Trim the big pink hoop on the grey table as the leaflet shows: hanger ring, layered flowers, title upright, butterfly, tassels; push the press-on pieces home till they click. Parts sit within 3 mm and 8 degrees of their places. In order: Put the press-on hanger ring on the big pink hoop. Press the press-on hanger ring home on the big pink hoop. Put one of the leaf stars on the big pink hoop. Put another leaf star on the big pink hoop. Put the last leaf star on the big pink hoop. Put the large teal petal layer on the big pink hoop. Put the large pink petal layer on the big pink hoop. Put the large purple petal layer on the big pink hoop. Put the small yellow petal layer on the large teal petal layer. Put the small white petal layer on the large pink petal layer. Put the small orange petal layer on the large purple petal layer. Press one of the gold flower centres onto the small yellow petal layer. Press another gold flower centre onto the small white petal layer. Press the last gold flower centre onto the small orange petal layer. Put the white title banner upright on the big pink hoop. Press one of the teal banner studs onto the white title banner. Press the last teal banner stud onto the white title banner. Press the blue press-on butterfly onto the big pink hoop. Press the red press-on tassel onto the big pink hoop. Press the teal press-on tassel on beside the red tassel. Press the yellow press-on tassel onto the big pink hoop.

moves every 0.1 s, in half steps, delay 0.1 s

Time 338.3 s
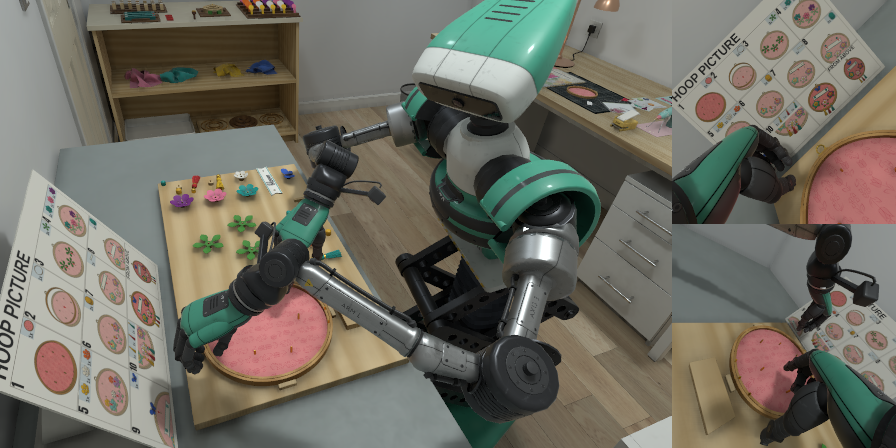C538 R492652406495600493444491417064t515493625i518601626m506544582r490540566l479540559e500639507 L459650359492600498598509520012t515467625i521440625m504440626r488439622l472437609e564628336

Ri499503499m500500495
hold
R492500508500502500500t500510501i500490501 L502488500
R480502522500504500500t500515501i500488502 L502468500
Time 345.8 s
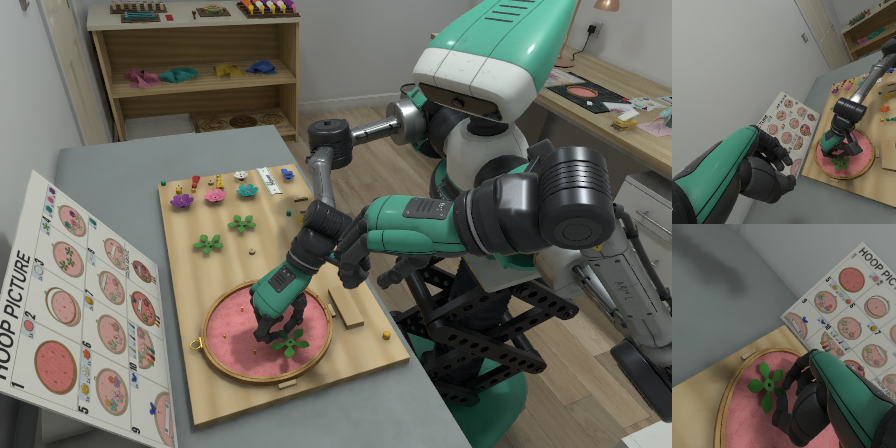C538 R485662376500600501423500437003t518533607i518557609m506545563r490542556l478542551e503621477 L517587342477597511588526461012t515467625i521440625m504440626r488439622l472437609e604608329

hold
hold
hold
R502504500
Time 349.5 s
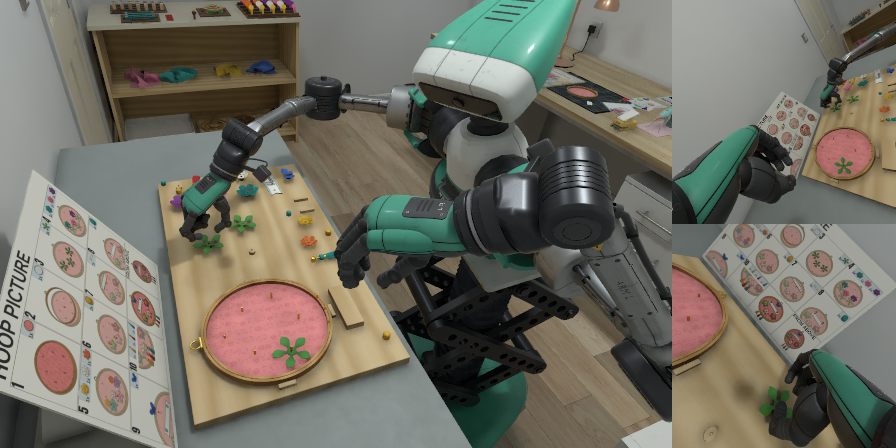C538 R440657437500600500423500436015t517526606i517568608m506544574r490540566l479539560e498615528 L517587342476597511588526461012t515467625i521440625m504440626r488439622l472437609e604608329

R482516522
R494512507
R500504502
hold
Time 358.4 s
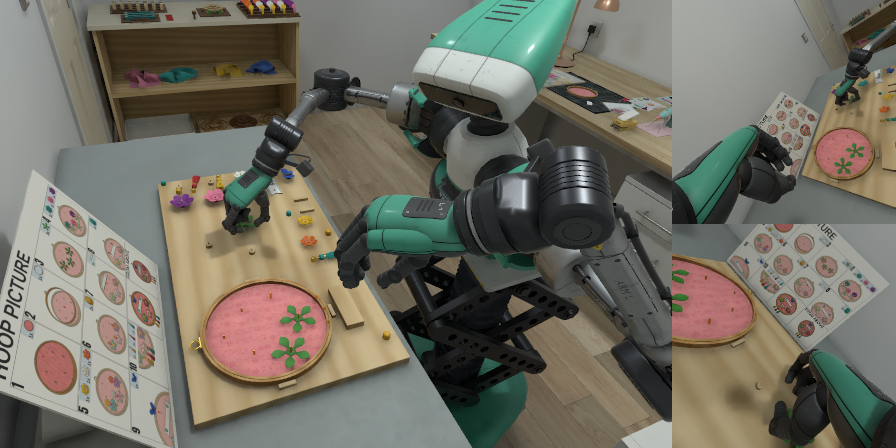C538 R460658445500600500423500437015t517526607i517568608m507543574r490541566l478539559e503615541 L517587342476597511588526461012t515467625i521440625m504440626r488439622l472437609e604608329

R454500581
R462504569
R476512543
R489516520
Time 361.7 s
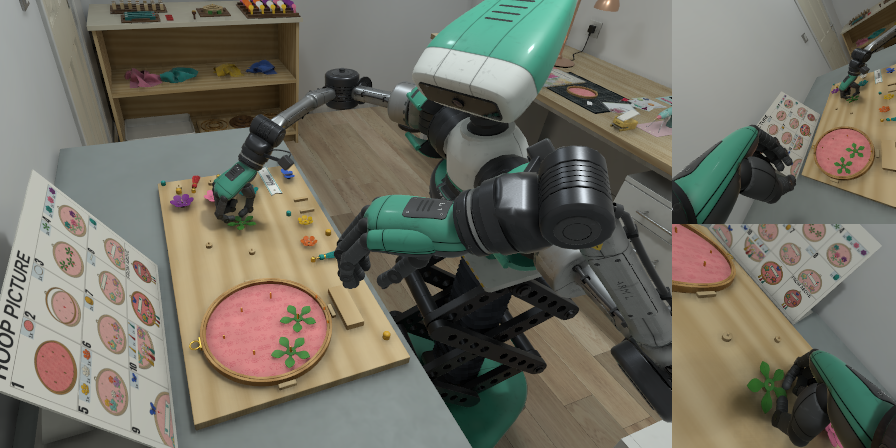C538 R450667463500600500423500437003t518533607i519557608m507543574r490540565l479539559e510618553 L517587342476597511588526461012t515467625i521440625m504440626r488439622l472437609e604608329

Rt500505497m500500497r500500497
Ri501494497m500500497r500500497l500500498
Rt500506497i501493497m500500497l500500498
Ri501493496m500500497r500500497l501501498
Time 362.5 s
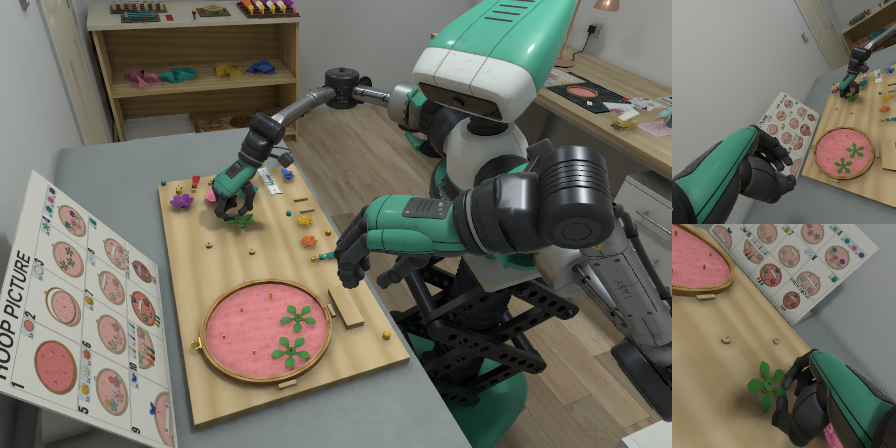C538 R450664462500600500423500437002t518533607i519557608m507544566r490541559l479540553e510617553 L517587342477597511588526461012t515467625i521440625m504440626r488439622l472437609e604608329

R532466426m500501498r500501498l500501499
R538482411e464486441
R540494403
R540500401502500500500r499501499l500501499
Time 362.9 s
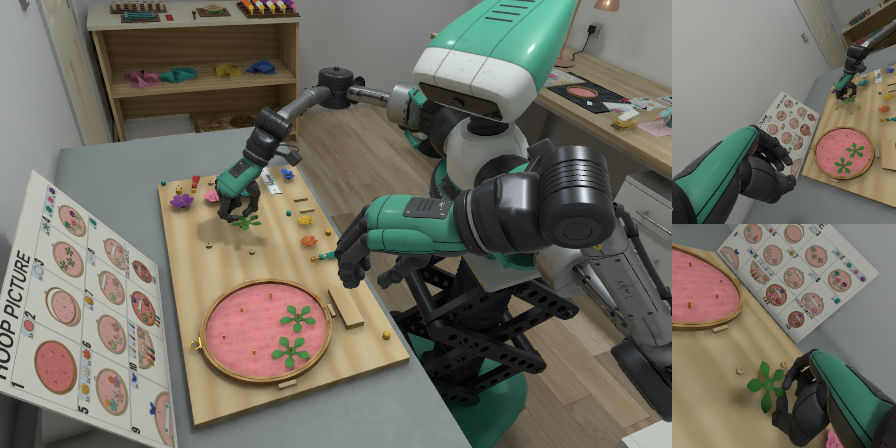C538 R456657448500600500423500437003t518533607i519557608m507544563r490542557l478541552e504615544 L517587342477597511588526461012t515467625i521440625m504440626r488439622l472437609e604608329

R542498401
R542498401
R541500403
R541500405
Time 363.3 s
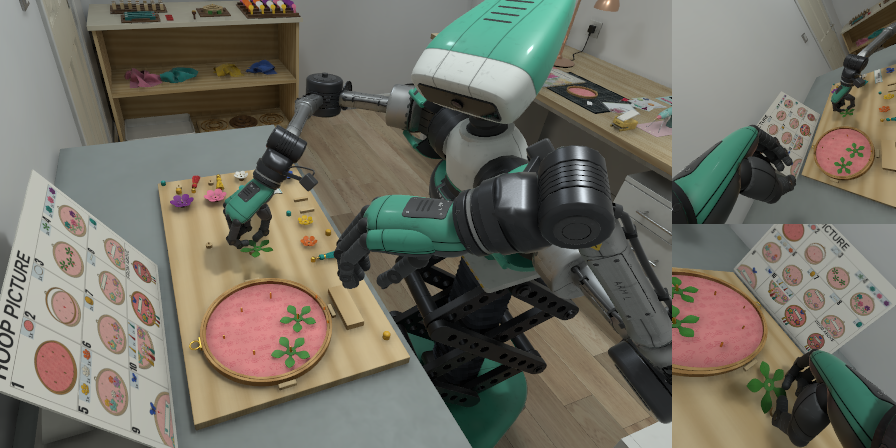C538 R465657427500600501423501437003t518533607i519557608m507545563r490542556l478542551e497614527 L517587342477597511588526461012t515467625i521440625m504440626r488439622l472437609e603609329

R536504416
R528514433
R517522459
R508524484
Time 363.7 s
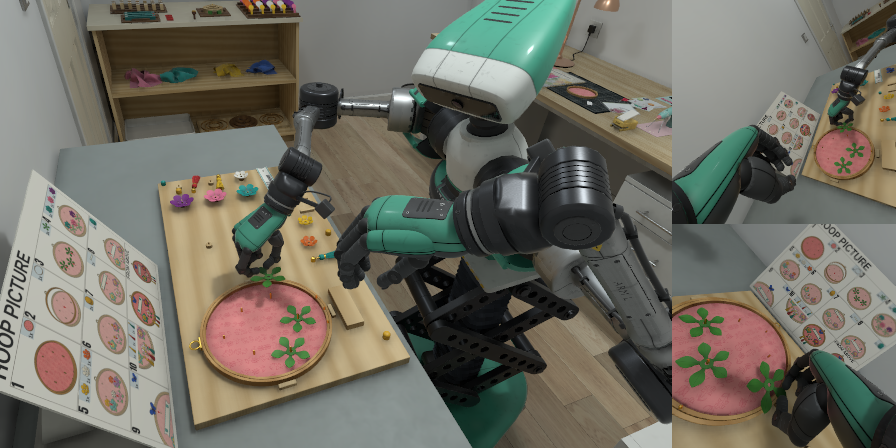C538 R472658409500600501423501437003t518533607i519557608m507545563r489542556l478542551e495614510 L517587341477597511588526461012t515467625i521440625m504440626r488439622l472437609e603609329

R503518497
hold
hold
hold
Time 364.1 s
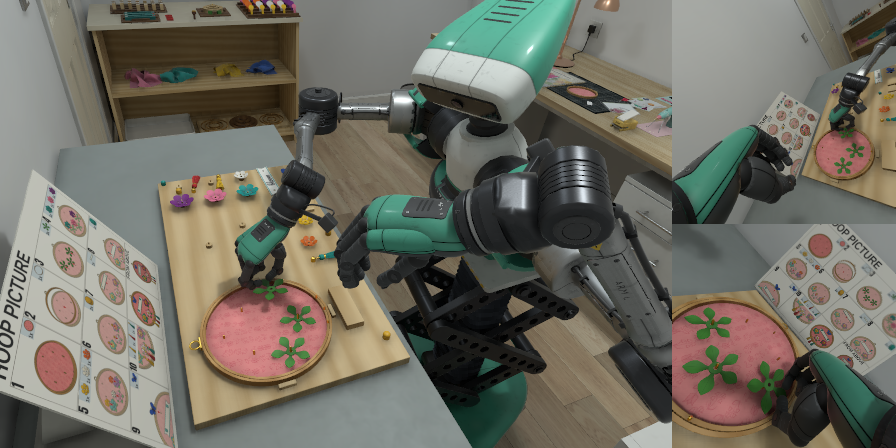C538 R473662407500600501423500437003t518533607i519557608m507545563r489542556l478542551e495615508 L517587342477597511588526461012t515467625i521440625m504440626r488439622l472437609e603609329

hold
hold
R500506500500502500500
R498512500502502500500
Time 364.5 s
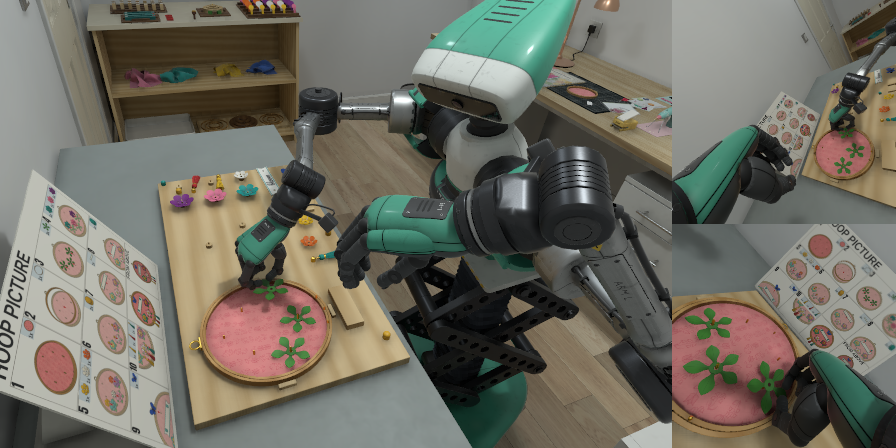C538 R473662407500600501423500437003t518533607i519557608m507545563r489542556l478542551e495615508 L517587342476597511588526461012t515467625i521440625m504440626r488439622l472437609e603609329

R498518500502502500500
R500518500
R500512500
hold
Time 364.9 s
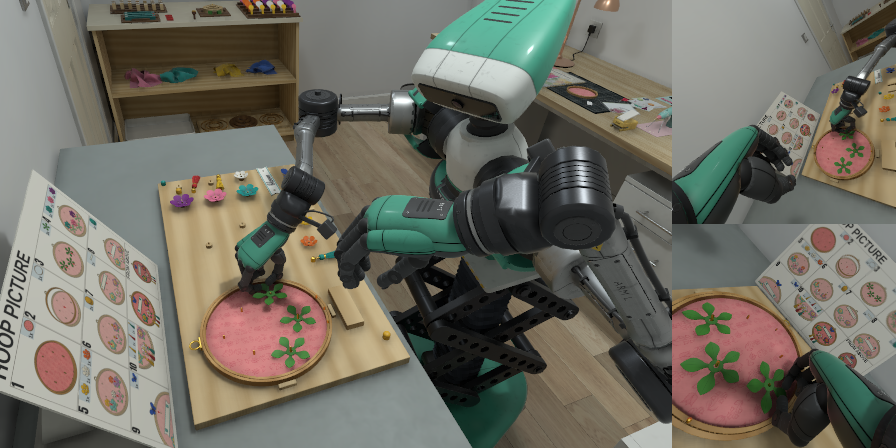C538 R473666407500600501422501438003t518533607i519557608m507545563r489542556l478542551e495617508 L517587341477597511588526461012t515467625i521440625m504440626r488439622l472437609e603609329

hold
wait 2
Rt500504498i500496498r500500501l500499501
R500500502t499495502i499507502m500499504r500500503l501498502
Rt496484504i497519504m500500506r501498508l501499504
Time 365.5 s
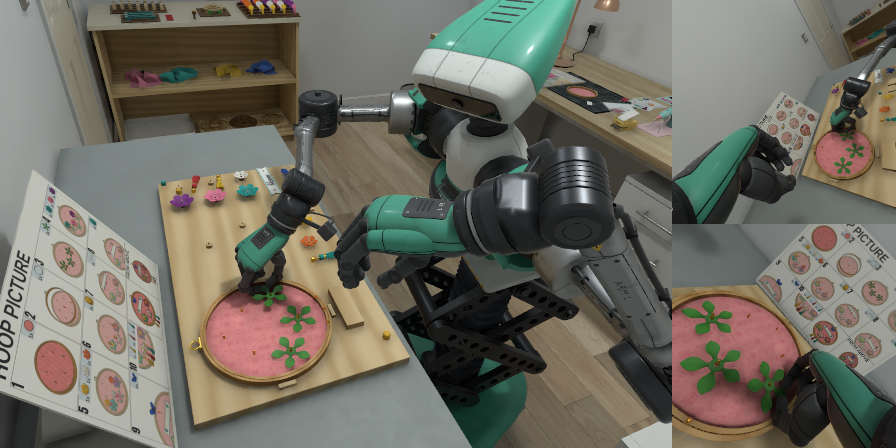C538 R473666407500600501422501438003t518533607i518557608m507545563r490542556l478542551e495617508 L517587342476597511588526461012t515467625i521440625m504440626r488439622l472437609e603609329

Rt497482504i497524504m500498508r500499506l501499505
R502500500t497485503m500499507r500499503
R501500502t497485501m499500505r500500502
R501488504t497485501r500500502l500500502
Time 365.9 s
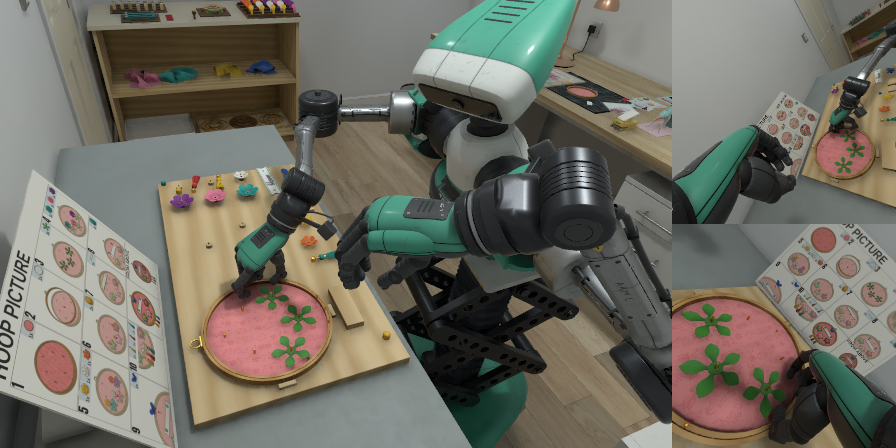C538 R473665406500600501422501438026t516521610i515580612m507543573r490541563l479540556e495617507 L517587341476597511588526461012t515467625i521440625m504440626r488439622l472437609e603609329

R501470504t496485501m500501501r500500502
R500446506t496486500r500500502l500500502
R501430504t500499500
R502432500t502506500r500499501l500499501
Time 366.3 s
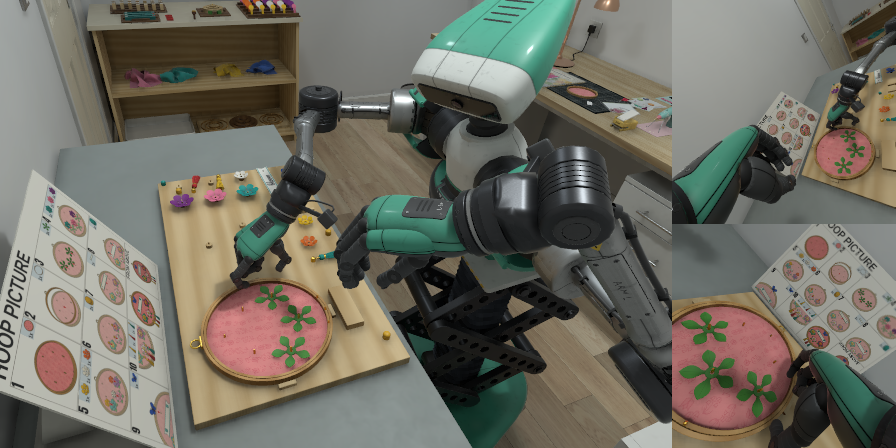C538 R473657407499600501422500438043t513505611i515581612m506544574r490541565l478540559e495614508 L517587342476597511588526461012t515467625i521440625m504440626r488439622l472437609e603609329

R502442499
R500458498l501499501
R500472500
Rt500501500
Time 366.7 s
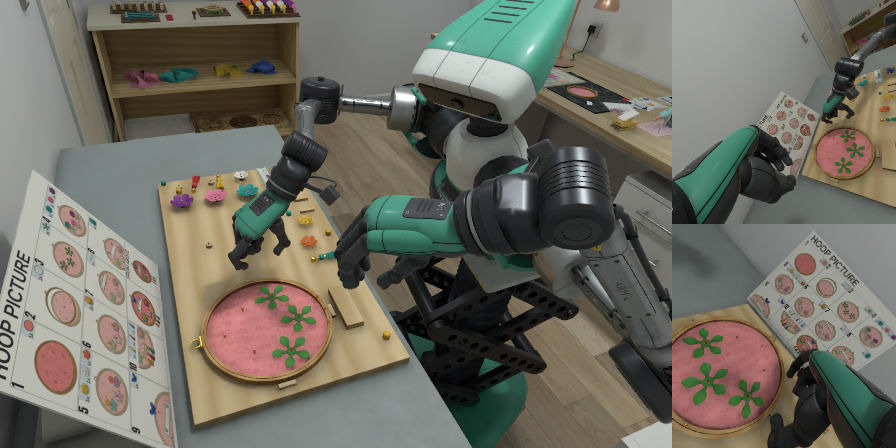C538 R473647407500600501422500438036t515512611i515581612m506544574r490540566l479539560e495608507 L517587341476597511588526461012t515467625i521440625m504440626r488439622l472437609e603609329

R500496500
hold
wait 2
R502500500498500500500
R506502500497500495500
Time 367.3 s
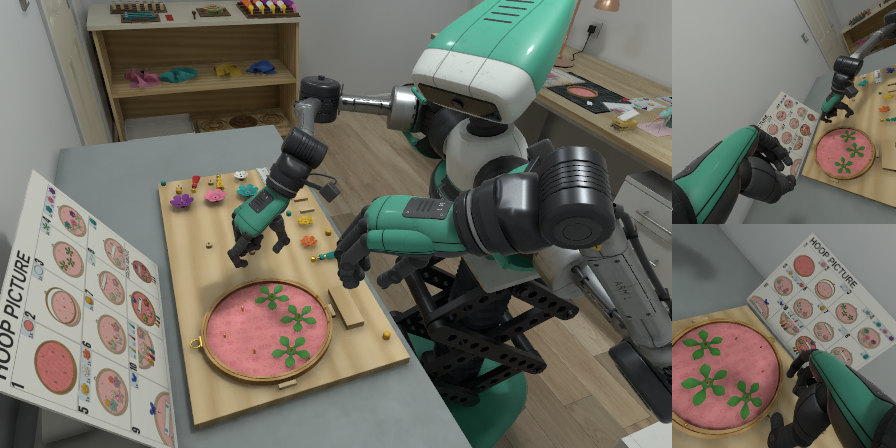C538 R473646407500600501422500438035t515513611i515581612m506544574r490540566l479539560e495608507 L517587341476597511588526461012t515467625i521440625m504440626r488439622l472437609e603609329

R513504497495502488500
R522506493490502481500e500502506
R529506491486502476500e500502508
R536504489483504469500e499506510
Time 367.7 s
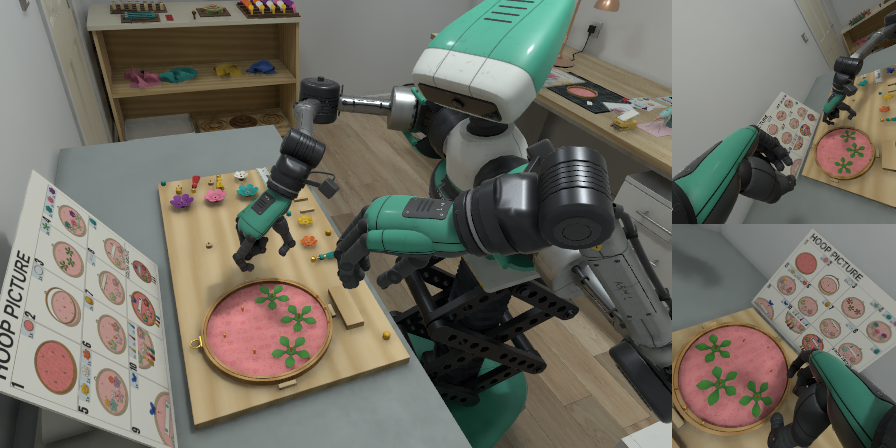C538 R477647406510599496421505438035t515513611i515581612m506544574r490540566l479539560e495609508 L517587341476597511588526461012t515467625i521440625m504440626r488439622l472437609e603608329

R542504488481506462500e499512512
R547498485479510455500e500512516
R552492484476512448500e500514516
R556484483473514444500e501516521
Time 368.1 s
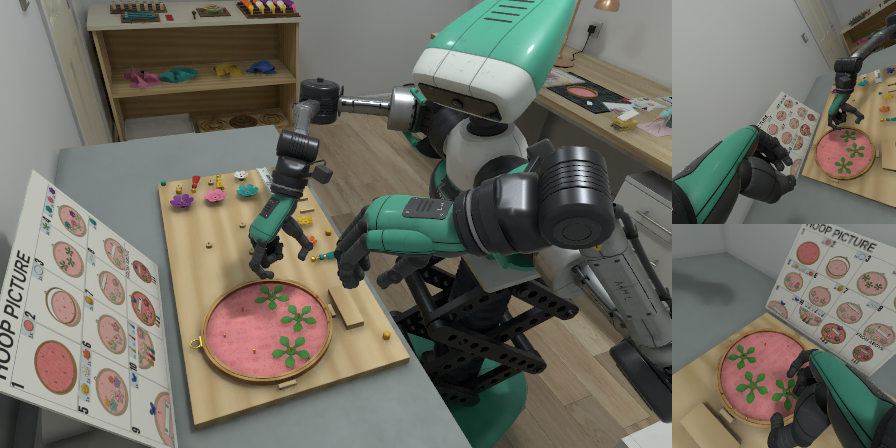C538 R487647402537591480421520441035t515513611i515581612m506544574r490540566l479539560e495610511 L517587341476597511588526461012t515467625i521440625m504440626r488439622l472437609e604608329

R556472483471516437500e500518523
R553460485470518430500e502518525
R547448485472522423500e502520525
R536434487472524418500e504520526
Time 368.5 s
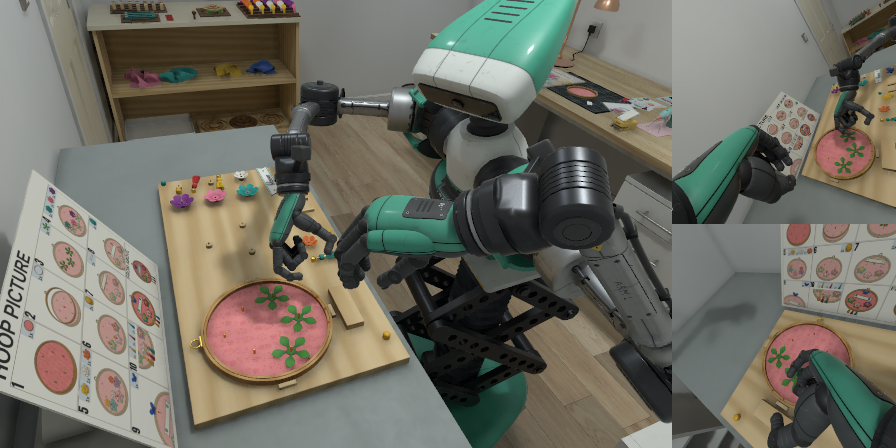C538 R500639398569558457429544445035t515513611i515581612m506544574r490540566l479539560e496614515 L517587342477597511588526461012t515467625i521440625m504440626r488439622l472437609e604608329

R523426491471528412500e505524528
R507416496473530406500e507522531
R487412501476530401500e507524531
R465412507477532397500e508524531
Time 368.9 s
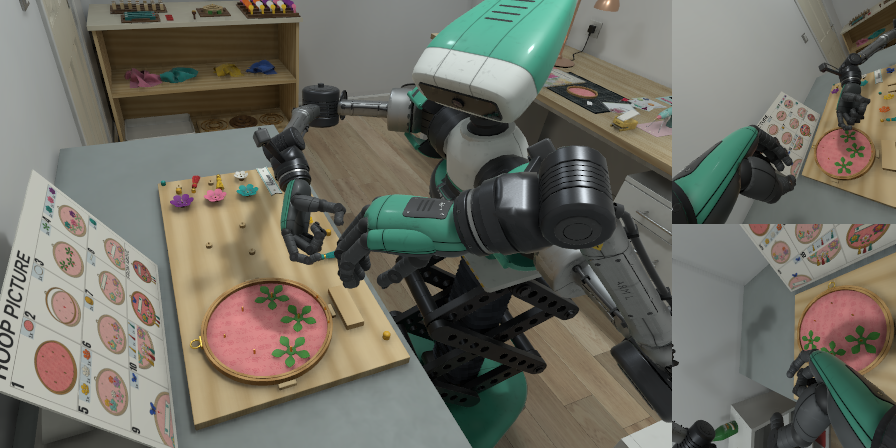C538 R504620395576497435457572445035t515513611i515581612m506544574r490540566l479539560e497618521 L517587342476597511588526461012t515467625i521440625m504440626r488439622l472437609e604608329

R445418515478532393500e510526534
R426426524479532389500e512524534
R409442532482532386500e512526534
R397462538484530384500e514524535
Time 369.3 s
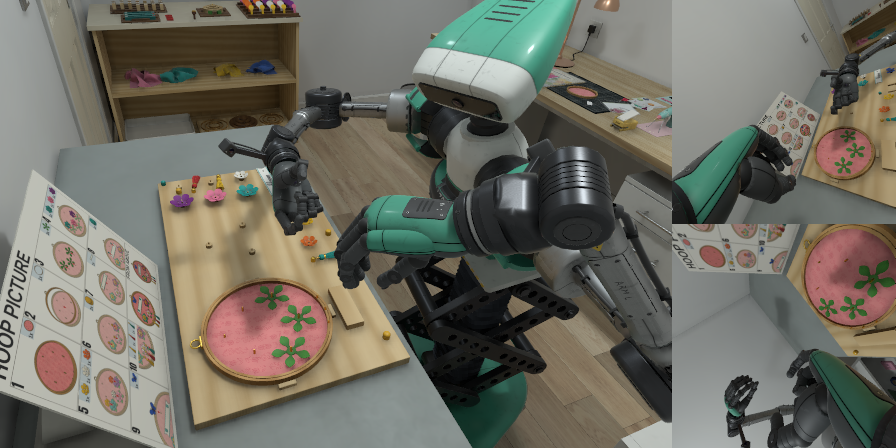C538 R490601398532441426505579439035t515513611i515581612m506544574r490540566l479539560e498622528 L517587342476597511588526461012t515467625i521440625m504440626r488439622l472437609e604608329

R393484545484528384500e514526533
R403498549483524388500e518526534
R420512554484520395500e520528536
R437520558486520401500e523526539
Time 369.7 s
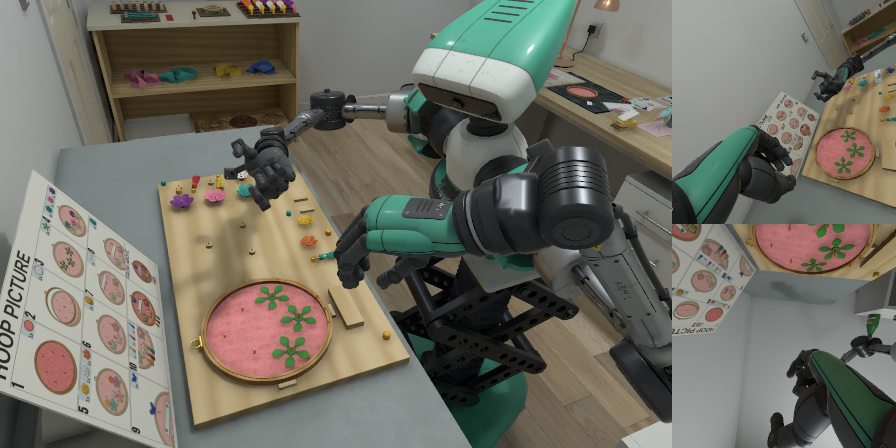C538 R466598408463435434548548426035t515513611i515581612m506544574r490540566l479539560e501627535 L517587341476597511588526461012t515467625i521440625m504440626r488439622l472437609e604608329

R439532567490524404500
R427542582494530401500
R411558603498538394500e530494553
R411566622499544392500e532488552
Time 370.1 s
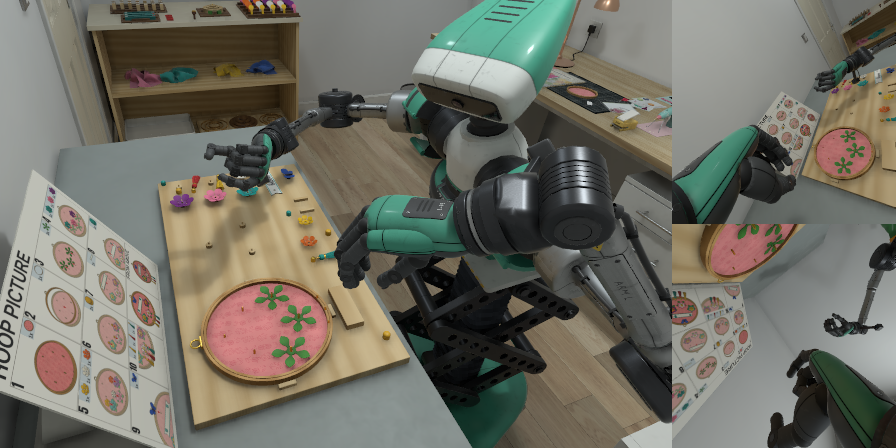C538 R449608424416478450551505414035t515513611i515581612m506544574r490540566l479539560e507630545 L517587341476597511588526461012t515467625i521440625m504440626r488439622l472437609e604608329

R429572630498546394500
R452568630496546402500
R476562624495544408500
R497554615493544414500
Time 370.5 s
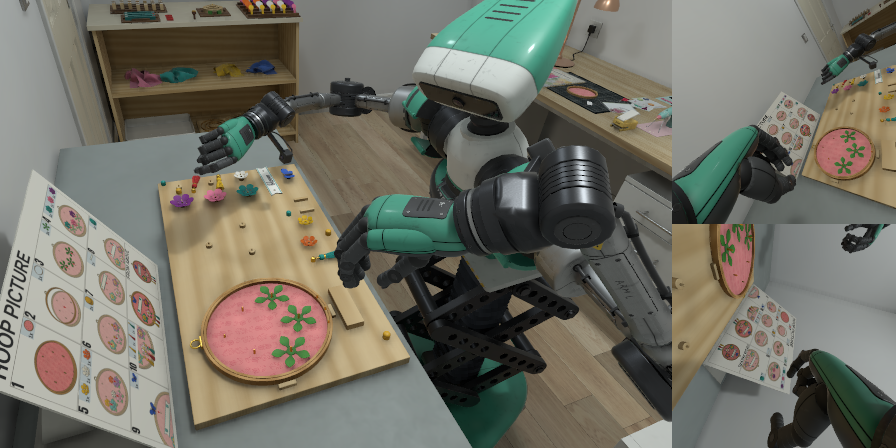C538 R435626453413545479512477403035t515513611i515581612m506544574r490540566l479539560e514626556 L517587342476597511588526461012t515467625i521440625m504440626r488439622l472437609e604608329

R515546603494542420500
R526540591494538426500
R531536578495534433500
R534534567495532439500
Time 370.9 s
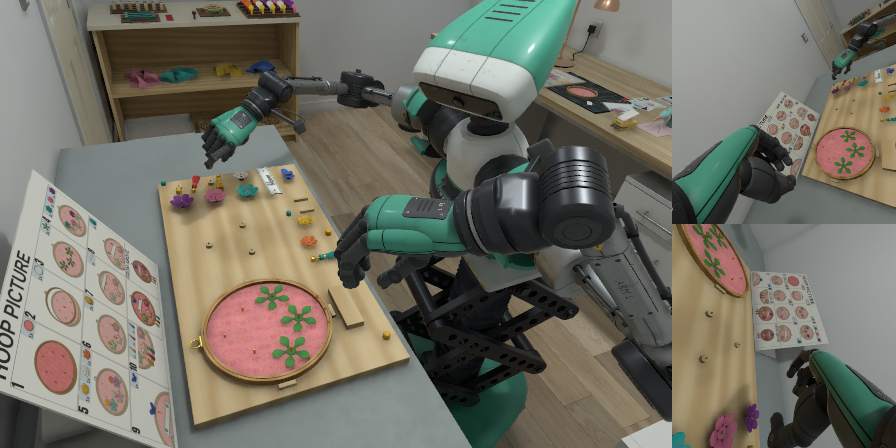C538 R440637475449586496469478407035t515513611i515581612m506544574r490540566l479539560e520622563 L517587342476597511588526461012t515467625i521440625m504440626r488439622l472437609e604608329

R533530556496530445500
R528524544496526451500
R524518533498522458500e503488505
R520514526498518467500
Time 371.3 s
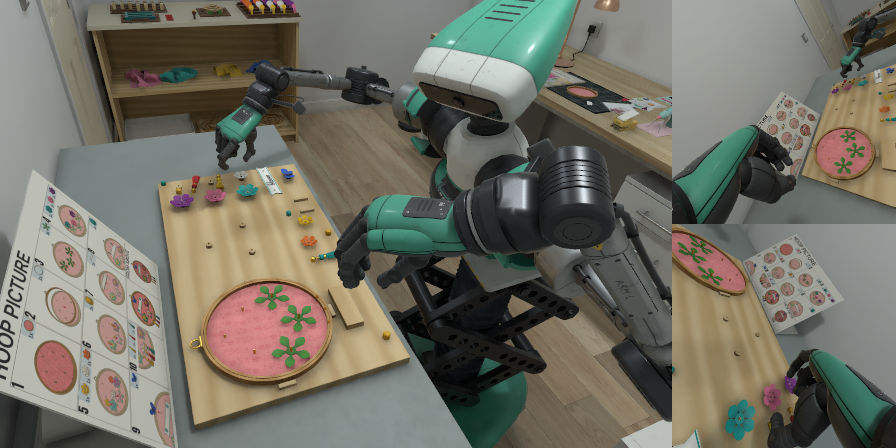C538 R449644486485599500445491417035t515513611i515581612m506544574r490540566l479539560e523620566 L517587342476597511588526461012t515467625i521440625m504440626r488439622l472437609e604608329

R516508519500512477500
R510504511500506485500
R505502505
hold
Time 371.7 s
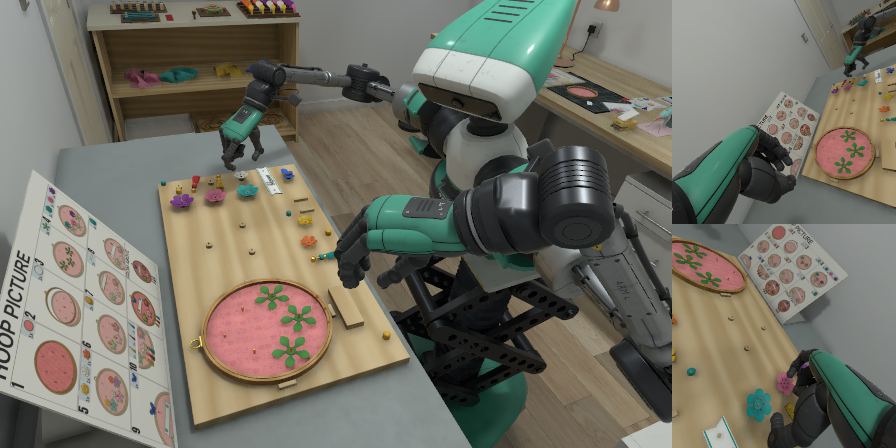C538 R452646490500600500438500422035t515513611i515581612m506544574r490540566l479539560e523619567 L517587342476597511588526461012t515467625i521440625m504440626r488439622l472437609e604608329

hold
R500518500
R500538500
R500552502
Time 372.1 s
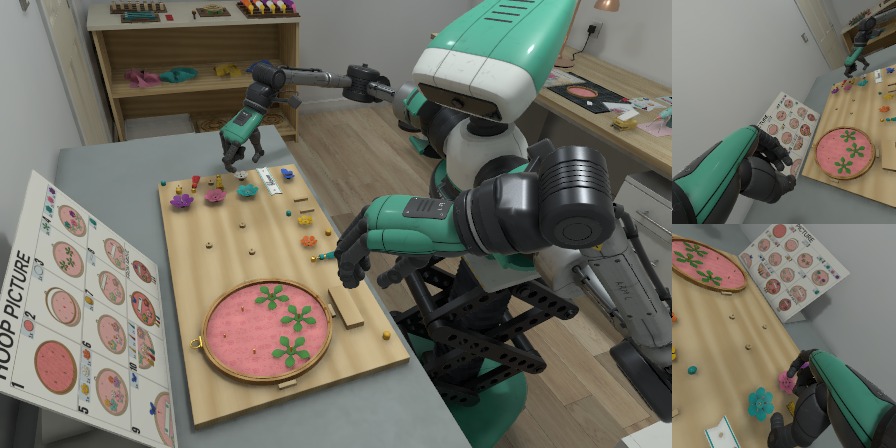C538 R452648490500600500438500422035t515513611i515581612m506544574r490540566l479539560e524619567 L517587341476597511588526461012t515467625i521440625m504440626r488439622l472437609e604608329

R500556500
R500548500
R502534500
R502516500
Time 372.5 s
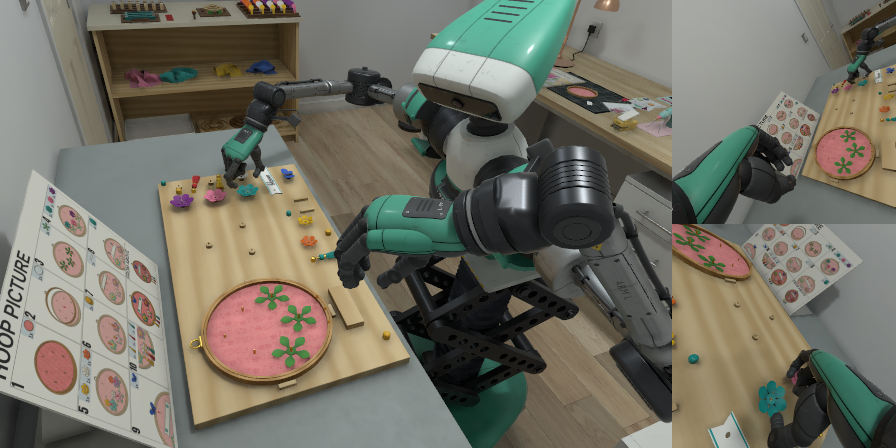C538 R452659490500600500438500422035t515513611i515581612m506544574r490540566l479539560e525622568 L517587342477597511588526461012t515467625i521440625m504440626r488439622l472437609e604608329

hold
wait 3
R500508502
R499516504500502500500
R500522502
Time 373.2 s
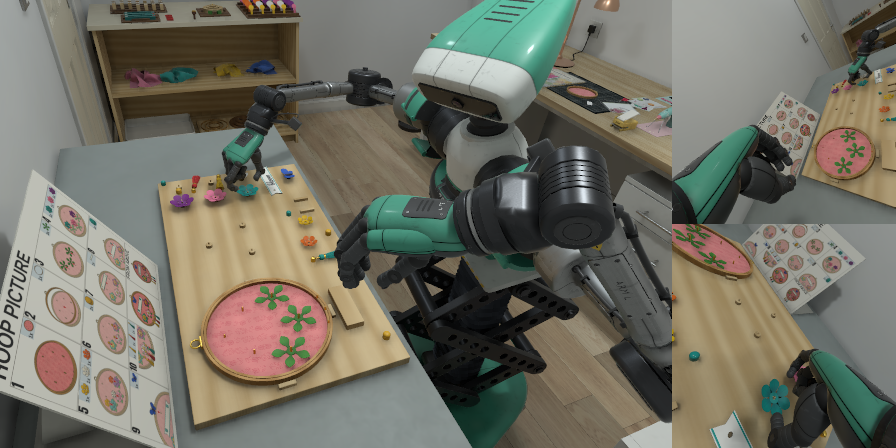C538 R452661490500600500438500422035t515513611i515581612m506544574r490540566l479539560e526622568 L517587342476597511588526461012t515467625i521440625m504440626r488439622l472437609e604608329

R500522500
R500518498
R500510500
R500504500
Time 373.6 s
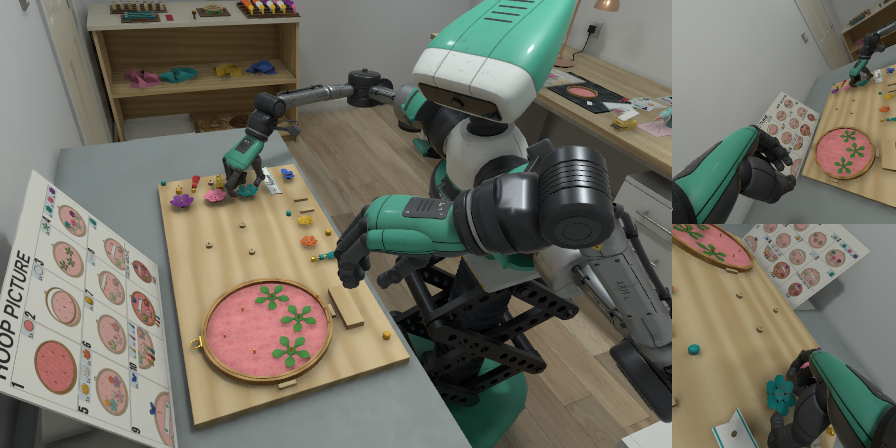C538 R452665490500600500437500422035t515513611i515581612m506544574r490540566l479539560e526623568 L517587342477597511588526461012t515467625i521440625m504440626r488439622l472437609e604608329

hold
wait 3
Rt501505495i501495495
hold
hold
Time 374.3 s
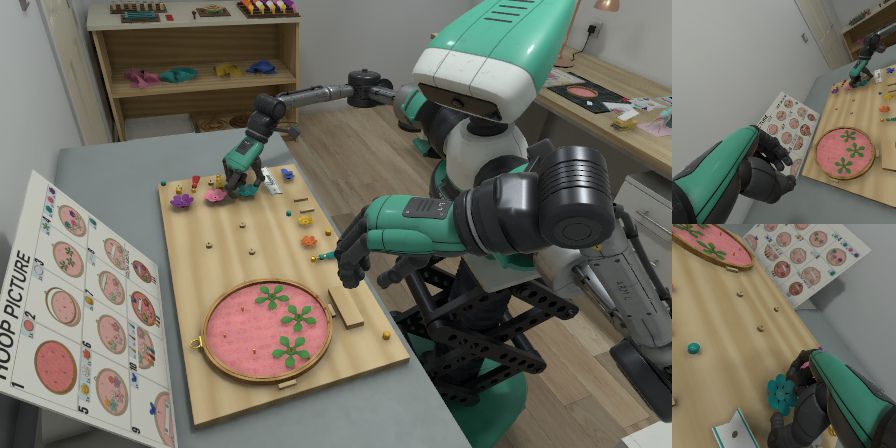C538 R452666490500600500437500422033t515514610i516580611m506544574r490540566l479539560e526623568 L517587342476597511588526461012t515467625i521440625m504440626r488439622l472437609e604608329

Rt500505499i500496499
Ri500495500
Rt500501500i500498500
Rt500501500l500500499
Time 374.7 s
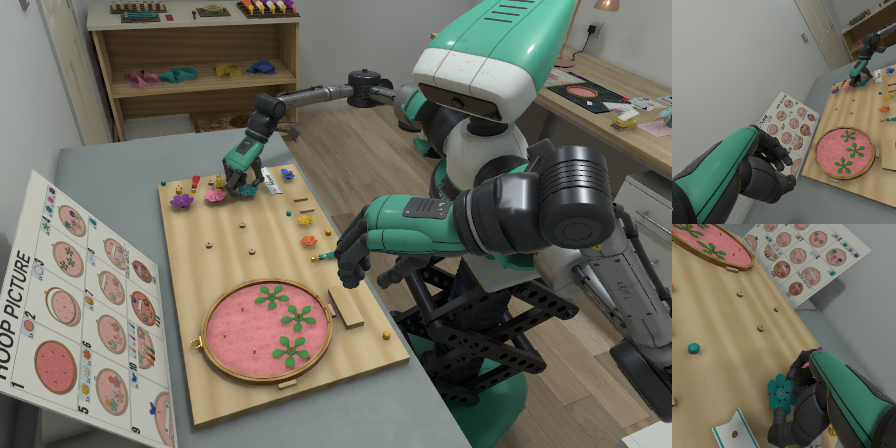C538 R452666490500600500437500422025t516519606i516575607m506544574r490540566l479539560e526623568 L517587342476597511588526461012t515467625i521440625m504440626r488439622l472437609e604608329

Rt501503499i501497499m500500497r500500498l500500498
Rr500500497l500500497
Rt500504499i500496499m500500497r500500497
Ri500496499m500500497r500500497l501500497
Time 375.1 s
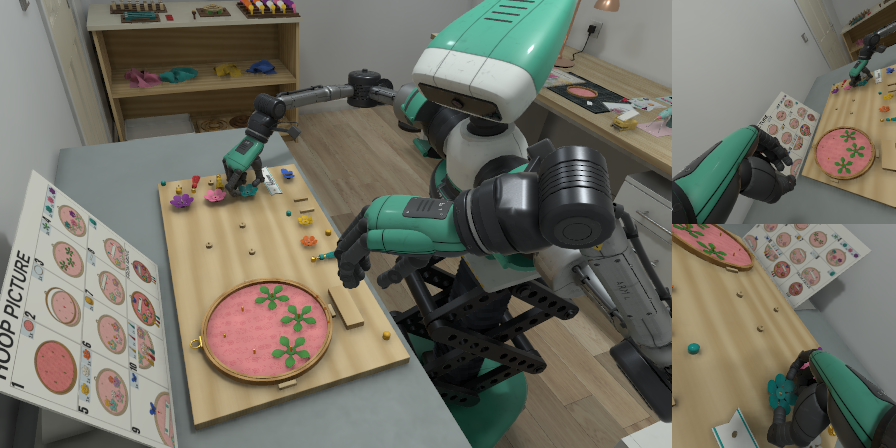C538 R452666490500600500437500422025t517519606i517575607m506544571r490540564l479539558e526623568 L517587342476597511588526461012t515467625i521440625m504440626r488439622l472437609e604608329

Rm500500497l501501498
Rm500500497r500501498l500501498
R502490500
R503470497
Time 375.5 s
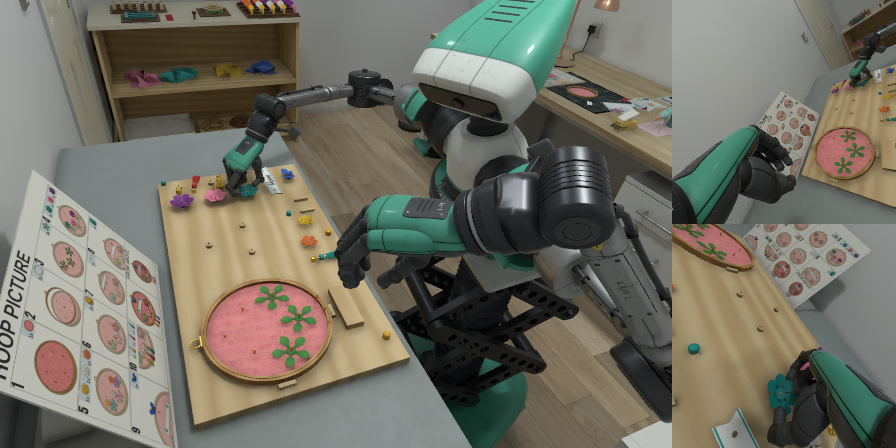C538 R452666490500600500437500422025t516519606i516575607m506544568r490540561l479540555e526623568 L517587342476597511588526461012t515467625i521440625m504440626r488439622l472437609e604608329

R508456477r500501499
R517458442
R526472416e461500467
R530486400
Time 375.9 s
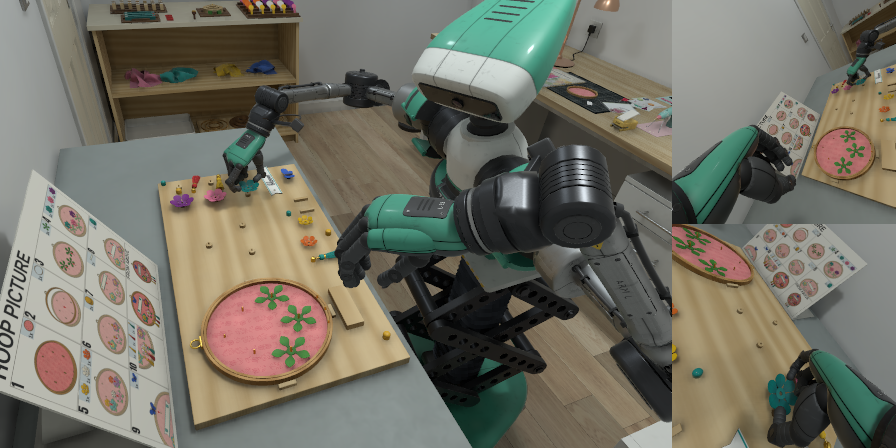C538 R455658482500600500437500422025t516519606i516575607m506544567r490541560l479540555e523623566 L517587342476597511588526461012t515467625i521440625m504440626r488439622l472437609e604608329

R533494397
R535500395500502500500
R533498397
R533500395
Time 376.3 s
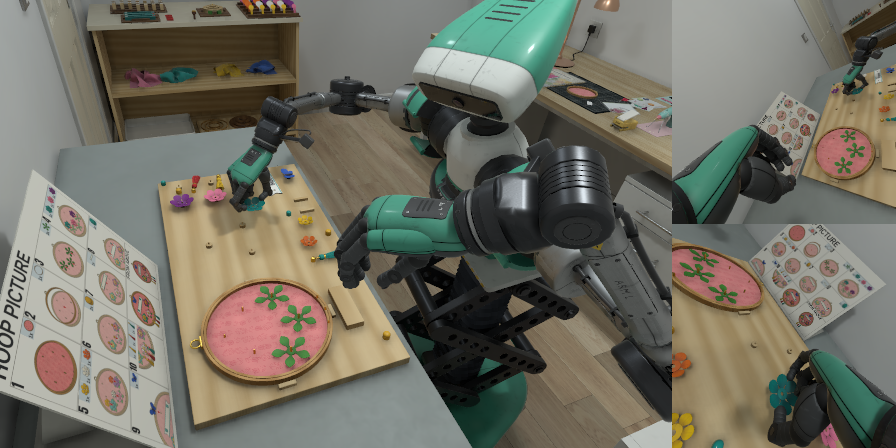C538 R462657460500600500436500423024t516520606i516574607m506544567r490541560l479540555e513625556 L517587342477597511588526461012t515467625i521440625m504440626r488439622l472437609e604608329

R533500395e453504426
R533498395
R533498397500502500500
R533500397
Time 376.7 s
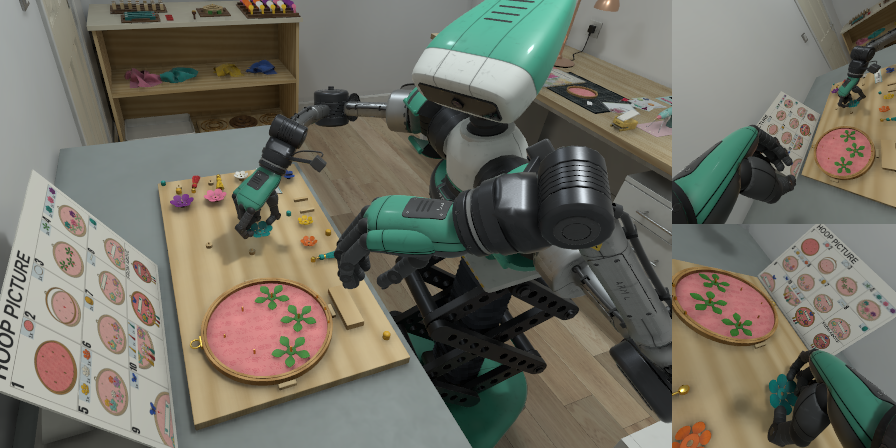C538 R468657438500600500436500423024t516520606i516574607m506544567r490541560l479540555e503627540 L517587342477597511588526461012t515467625i521440625m504440626r488439622l472437609e604608329

R533500397
R533498397e479494406
R533500397500502502500e485492405
R533498395e492492403
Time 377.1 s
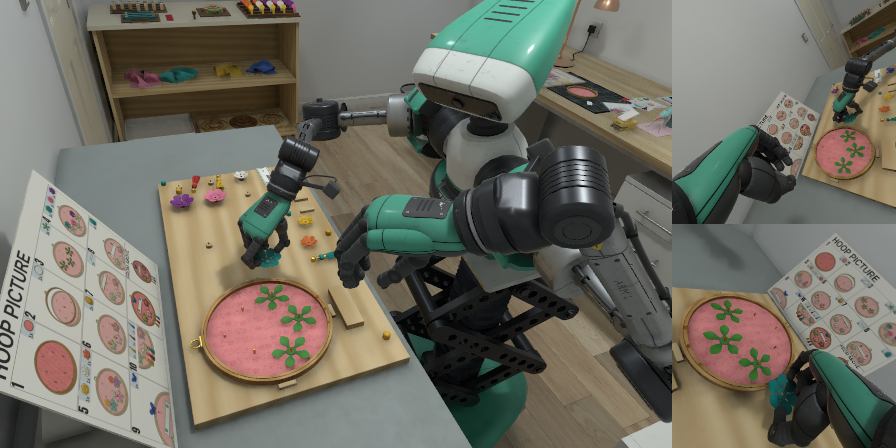C538 R475657416501600501435501424024t516520606i516574607m506544567r490541560l479540555e497627520 L517587342477597511588526461012t515467625i521440625m504440626r488439622l472437609e604608329

R533500395e499494401
R533498397e507492401
R533500397e515490403
R533498397498502500500e521484402
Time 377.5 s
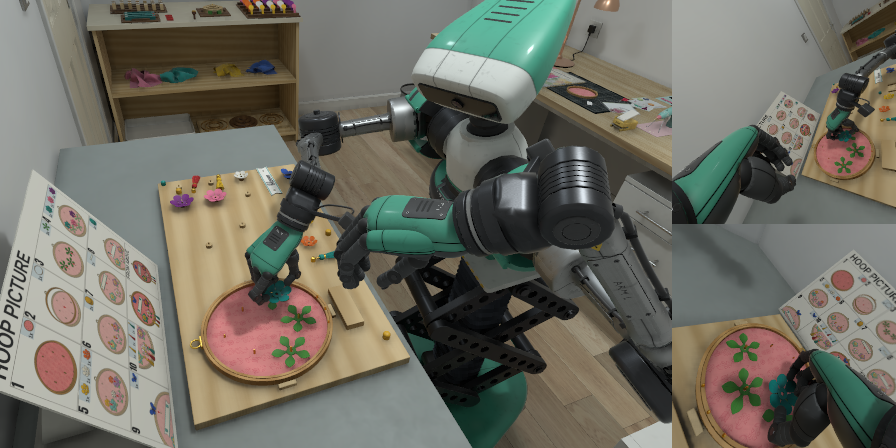C538 R482657393500600501435501424024t516520606i516574607m506544567r490541560l479540555e497625498 L517587341477597511588526461012t515467625i521440625m504440626r488439622l472437609e603608329

R531502405e522468413
R525506418e523456427
R517510442e519462451
R509516471e510480476
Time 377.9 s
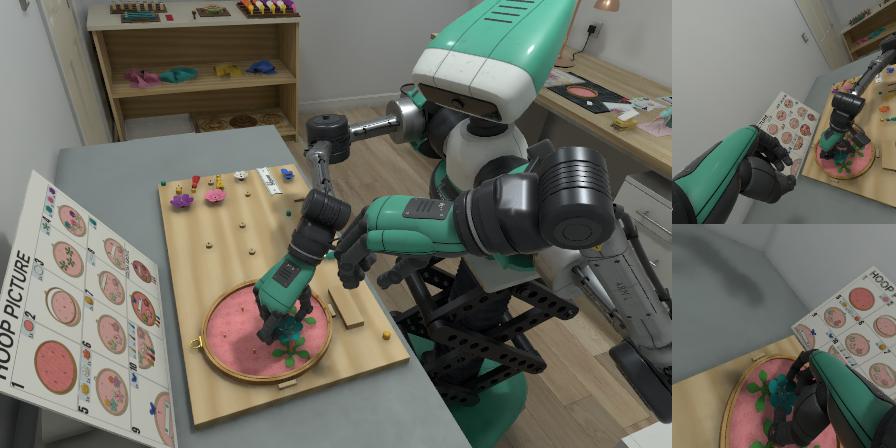C538 R489658374501600501434501425024t516520606i516574607m506544567r490541560l479540555e502619479 L517587341476597511588526461012t515467625i521440625m504440626r488439622l472437609e603608329

R502516492e502494492
R498508500
hold
hold
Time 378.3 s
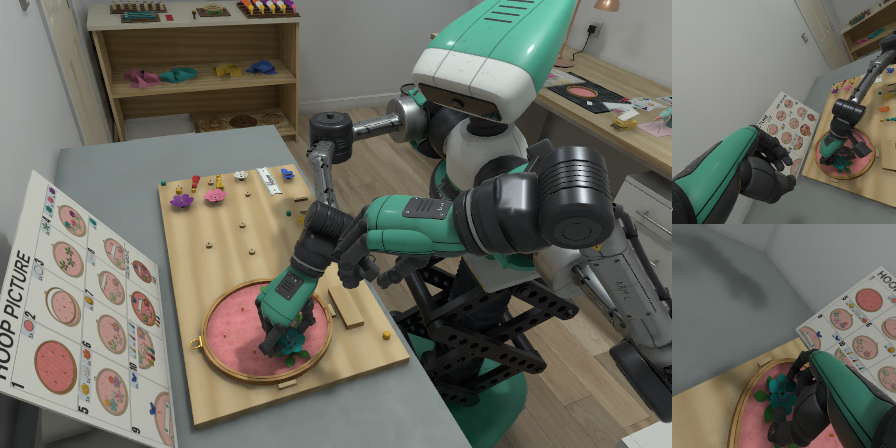C538 R489661372500600500434501425024t516520606i516574607m506544567r490541560l479540555e503616476 L517587342477597511588526461012t515467625i521440625m504440626r488439622l472437609e604608329

hold
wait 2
R504506501500496502500
R506512501500490502500
R504514501500492500500
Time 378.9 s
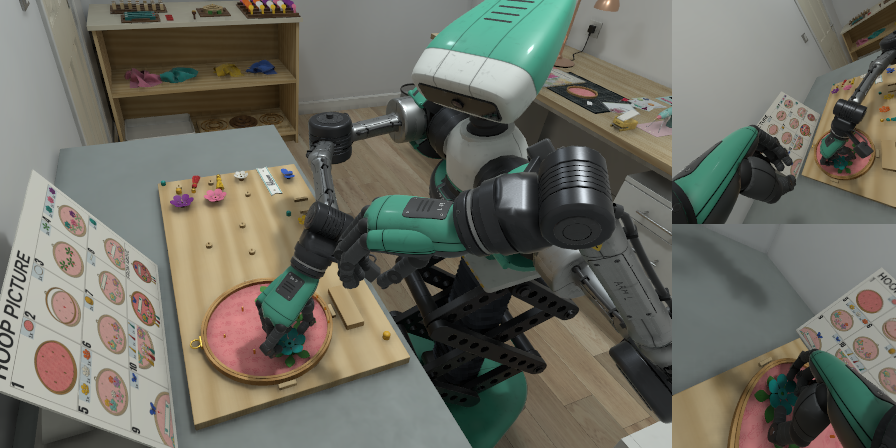C538 R490661372500600500436500423024t516520606i516574607m506544567r490541560l479540555e503616476 L517587341476597511588526461012t515467625i521440625m504440626r488439622l472437609e603608329

R502514500
R502514500
R502514500
R500510500
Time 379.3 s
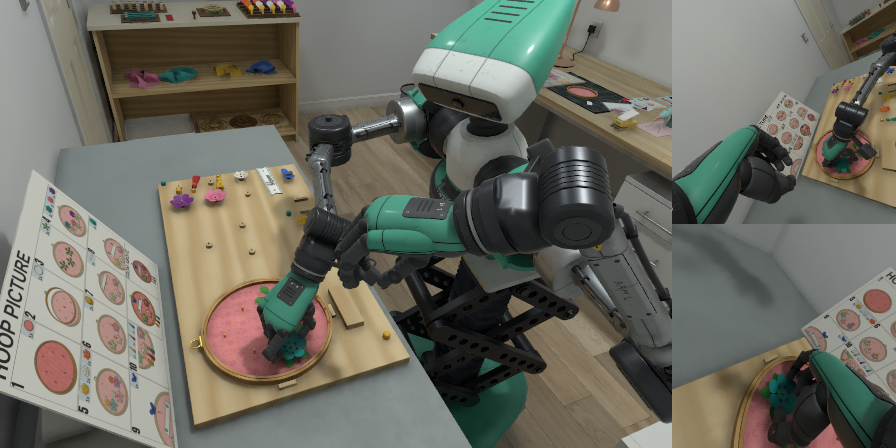C538 R490664372500600500438500422024t516520606i516574607m506544567r490541560l479540555e503618477 L517587341476597511588526461012t515467625i521440625m504440626r488439622l472437609e603608329

hold
hold
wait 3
Rt500500501i500500499m500500503r500500502l500500502
Rt499497501i499503500m500500506l500500503
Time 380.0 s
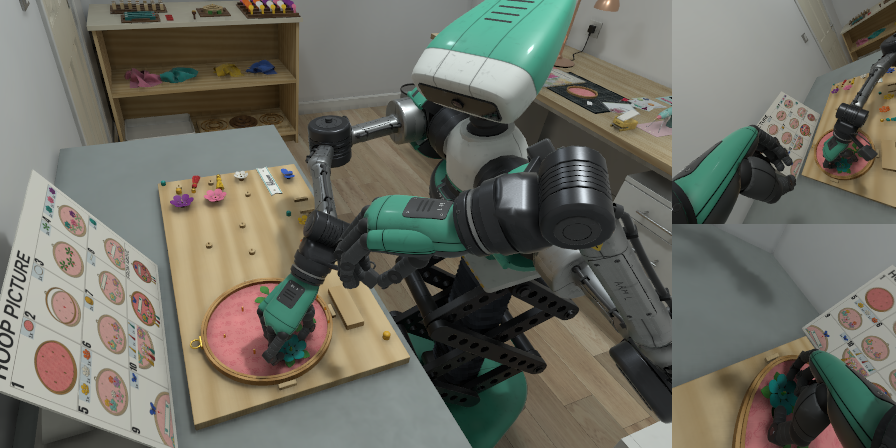C538 R490665372500600500438500422024t516520606i516574607m506544567r490541560l479540555e503619477 L517587341476597511588526461012t515467625i521440625m504440626r488439622l472437609e603608329

Rt499496501i500504500m500500506l500500503
R500498500t500496500i499505501r500500502
R500492502i499502500l500500502
R499474504500502500500i500501500r500500502
